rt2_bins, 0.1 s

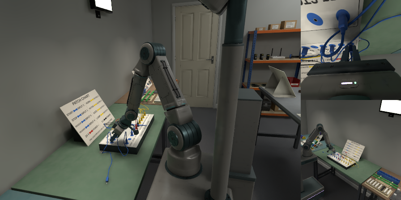R 499 -164 75, 61 3 -79, -6 100 0, 11. Base. Camera -12 678 639, 28 -90 -32, -96 -28 -5

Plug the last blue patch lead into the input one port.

0 128 128 126 128 128 128 255 128 128 128
